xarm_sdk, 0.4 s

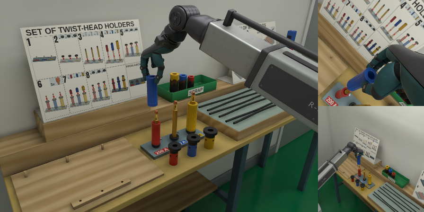R 744 14 285, 1 0 -100, 100 3 1, 29, tips 16 26 122, 23 70 123, 7 69 124, -8 29 65, -17 31 57. Base. Camera 146 581 572, 64 -64 -43, -71 -71 1
arm.set_servo_cartesian([743.9, 13.6, 285.3, 179.7, -0.2, 91.8])
arm.set_gripper_position(262)
arm.move_thumb(15.6, 26.0, 121.7)
arm.move_index(23.0, 70.5, 122.7)
arm.move_middle(6.9, 68.9, 123.8)
arm.move_ring(-7.8, 28.5, 64.8)
arm.move_little(-16.8, 31.0, 56.8)
base.move(0.0, 0.0, 0.0)

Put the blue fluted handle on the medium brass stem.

arm.set_servo_cartesian([724.0, -77.6, 295.7, 179.8, 0.4, 82.7])
arm.set_gripper_position(127)
arm.move_thumb(15.2, 42.3, 117.0)
arm.move_index(22.9, 69.8, 122.7)
arm.move_middle(5.9, 51.9, 117.4)
arm.move_ring(-8.1, 28.8, 63.4)
arm.move_little(-16.3, 31.1, 57.6)
base.move(0.0, -0.1, 0.0)
